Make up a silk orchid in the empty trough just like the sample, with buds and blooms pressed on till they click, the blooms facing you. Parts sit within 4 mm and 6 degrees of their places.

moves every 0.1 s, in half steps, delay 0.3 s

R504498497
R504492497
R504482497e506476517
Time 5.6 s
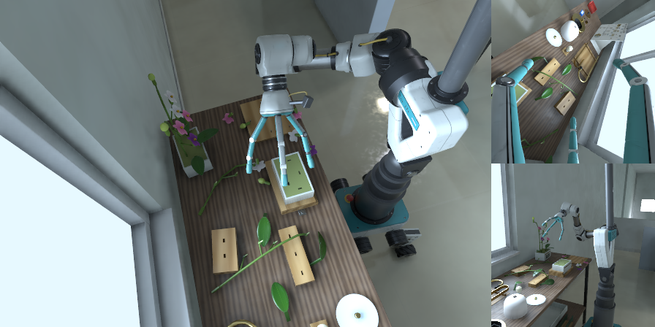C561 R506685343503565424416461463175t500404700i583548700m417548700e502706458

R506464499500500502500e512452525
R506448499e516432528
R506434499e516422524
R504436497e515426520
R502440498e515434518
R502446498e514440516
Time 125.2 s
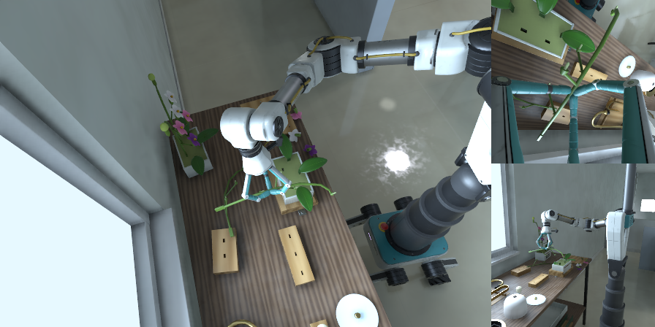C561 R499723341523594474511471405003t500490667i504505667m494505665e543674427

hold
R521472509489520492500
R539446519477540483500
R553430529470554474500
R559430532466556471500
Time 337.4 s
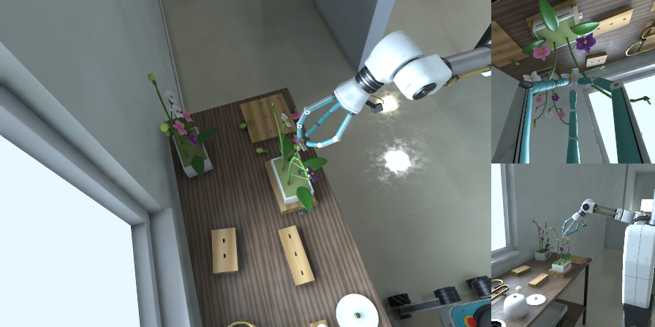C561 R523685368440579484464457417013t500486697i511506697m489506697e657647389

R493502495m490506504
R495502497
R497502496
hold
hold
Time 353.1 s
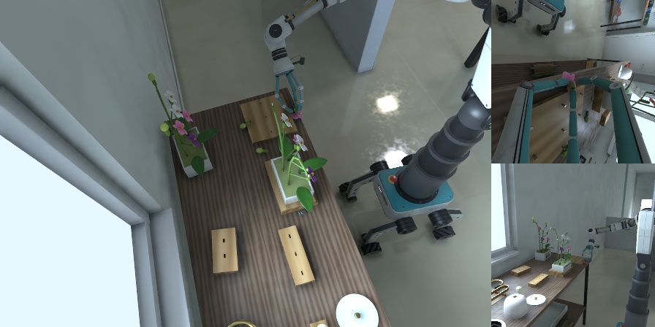C561 R525762450525562426470432433022t500483699i515509699m485509700e588676521

Rt500505500i496498500
Rt500505500i496497500m505497500
Ri496498500m505497500
Rt500501500i496498500
Rt500503499i497498499m504498498
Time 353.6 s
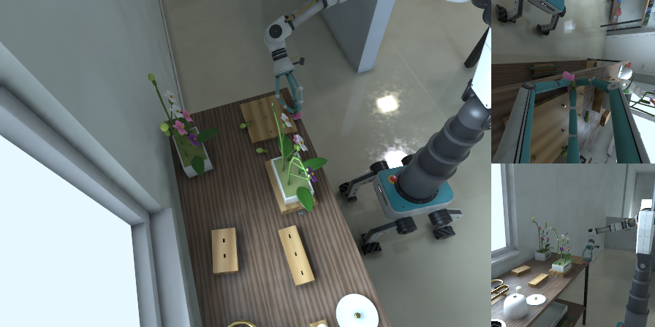C561 R525762449525562426470432433013t500487699i512507699m490506700e588676521

Rt500505498i495497497m506497497
R506486501
R511468505
R513452508t500504499m505496498
R516442510
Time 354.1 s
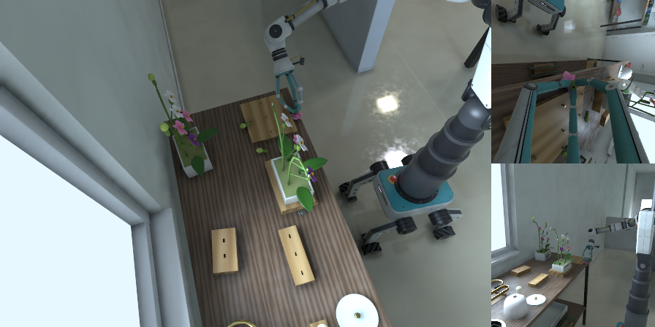C561 R525762449525562426470432433008t500489699i510505700m492505700e588676521

R513446508
R511454507
R508470503
R506482501
hold
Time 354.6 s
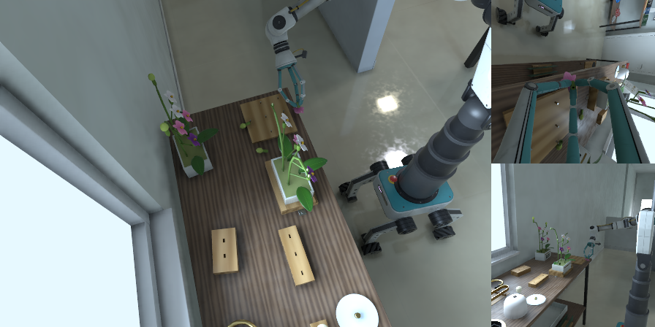C561 R527754451525562426470432433008t500489699i510505699m492505700e591672526

hold
hold
R509460464500496516500
R514422429503494532500e527460533
R522394400504492546500e536448541
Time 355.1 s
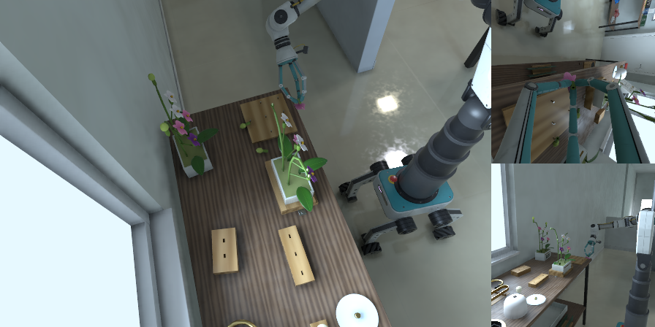C561 R527750452525562426470432433008t500490699i509505699m492505700e593671528

R529392389508490553500e533452536
R532402380512488559500e526462527
R535412376517488564500
R537426378517488564500
R536438386517488560500
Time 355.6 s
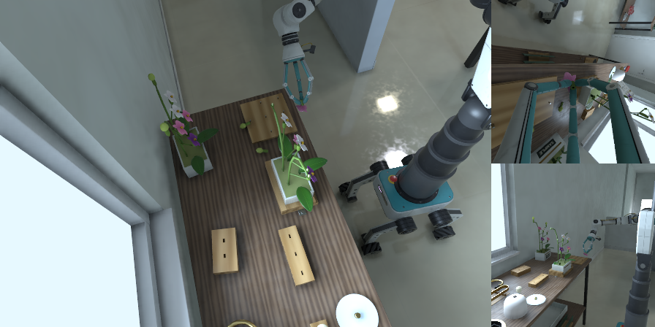C561 R529737439514568428489429430008t500490699i509505699m492505700e598663533

R529454407515490548500
R523466432511494535500
R513480462505496522500i496498499
R508490483
hold
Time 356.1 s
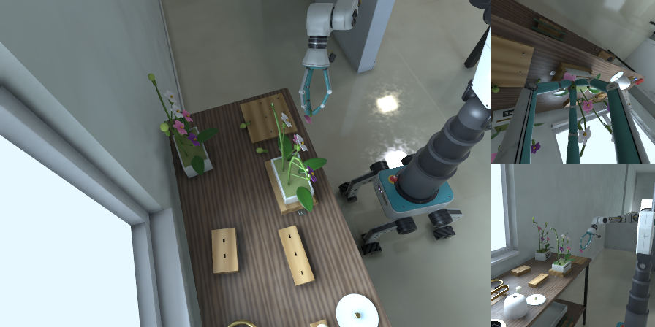C561 R534723416488578438524442422008t500490699i509505699m492505700e597661534

hold
hold
hold
hold
hold
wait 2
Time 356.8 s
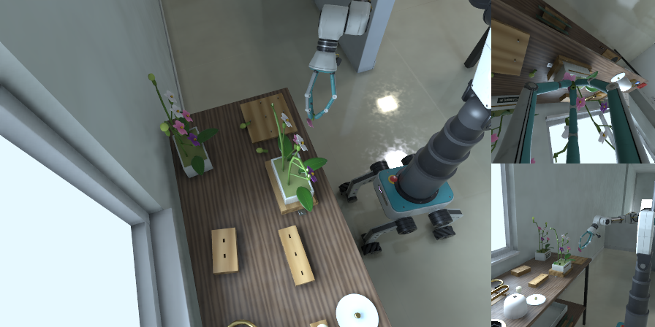C561 R535721411481578440531446421008t500490699i510505699m492505700e596662533

B500503500
B500509500
B501518500
B502528500
R504498487 B502537500
B502545501
B503552501
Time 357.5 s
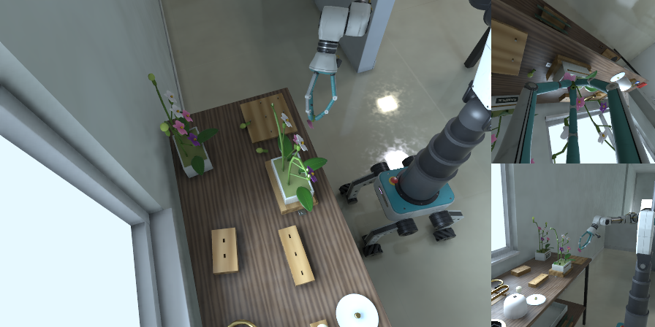C561 R535721409481577439530446422008t500490699i510505699m492505700e596662529

B503557501
B503561501
B504564501
B504567500
B504568500
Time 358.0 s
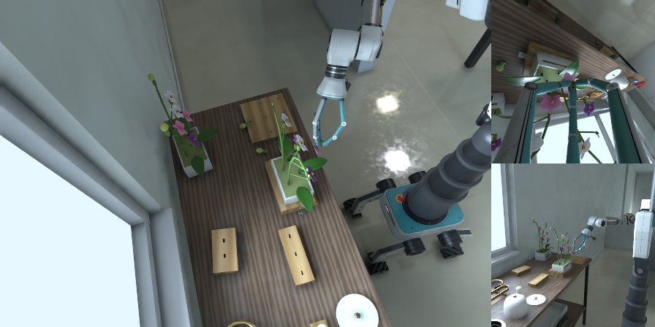C561 R539721381482578440531446421008t500490699i510505699m492505700e599662502

B504567501
B504565501
B503563501
B503558501
B503552501
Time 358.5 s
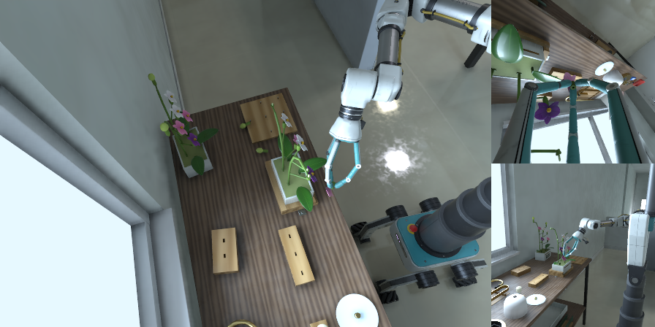C561 R544721345482578440531446421008t500490699i510505699m492505700e604662467

B502546500
Ri495499499m505495497 B502538500
B502530500
B501521501
B500511501
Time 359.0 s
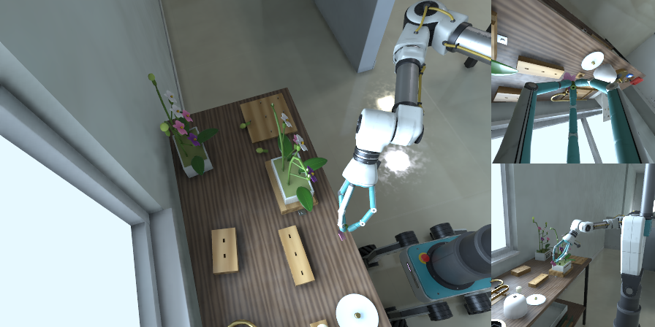C561 R548721314482578440531447421008t500490699i510505699m492505700e609662437

hold
Ri497497499m506497498
hold
hold
hold
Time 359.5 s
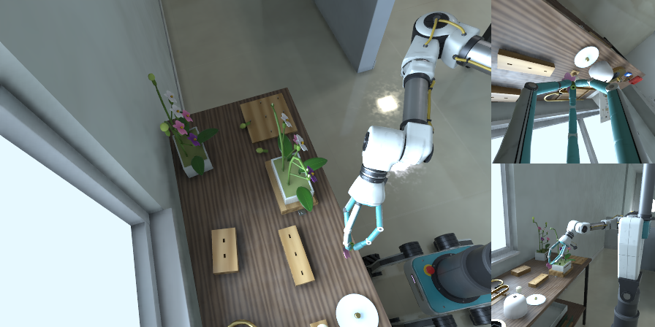C561 R550721304482578440531447421008t500490699i509506699m491504699e611661427

hold
hold
hold
hold
hold
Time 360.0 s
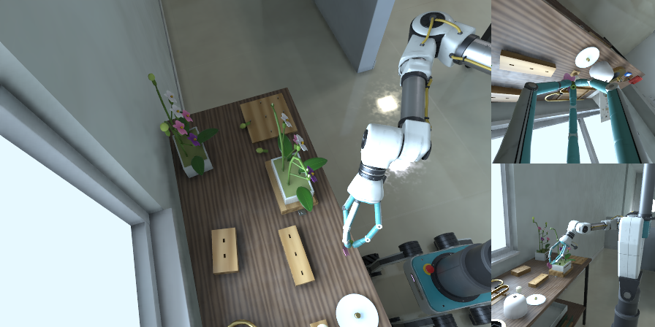C561 R550721305482578440531446422008t500490699i510505699m492505699e610662427

R494522489514498524500
R487546480525496547500
R497568476535494564500
R513578480540494569500
R533586489545494572500
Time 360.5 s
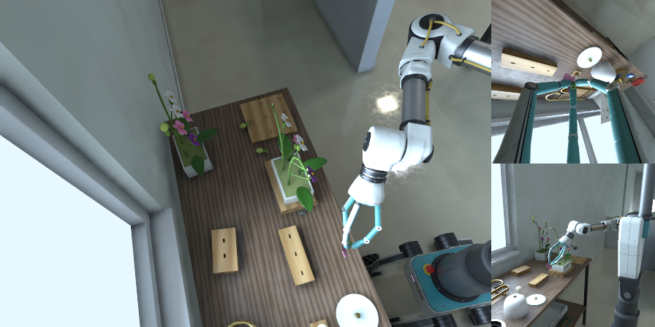C561 R549723304477579443535452420008t500490699i510505699m492505699e610662426

R548594495547496574500
R557594500549498572500
R557590502545500562500i495498498m505497498
R551578501538500551500
R536564499527500537500e512566460
